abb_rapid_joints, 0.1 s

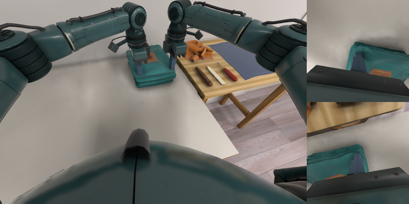R joints 89 23 -86 66 88 -93 -58, 575 -138 866, -1 1 -100, -98 -20 0, 0. L joints 90 6 -88 61 89 -91 -24, 549 8 864, 0 0 -100, 98 19 0, 0. Torso joints 290. Base. Head -6 52. Camera 104 -8 1212, 62 -6 -78, -10 -100 0
T_ROB_R: MoveAbsJ [88.9,22.6,-86.3,65.8,88.2,-92.6,-58.2], vmax, fine, tool0;
T_ROB_R: g_MoveTo 0.0;
T_ROB_L: MoveAbsJ [89.9,6.1,-88.5,60.7,89.4,-91.4,-24.1], vmax, fine, tool0;
T_ROB_L: g_MoveTo 0.0;
Set_torso [290.4];
Set_base [0.0,0.0,0.0];
Set_head [-5.6,51.6];

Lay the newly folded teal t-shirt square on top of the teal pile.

T_ROB_R: MoveAbsJ [89.8,23.6,-85.6,67.9,87.8,-92.6,-57.2], vmax, fine, tool0;
T_ROB_L: MoveAbsJ [91.1,6.2,-88.1,61.4,89.0,-92.1,-23.6], vmax, fine, tool0;
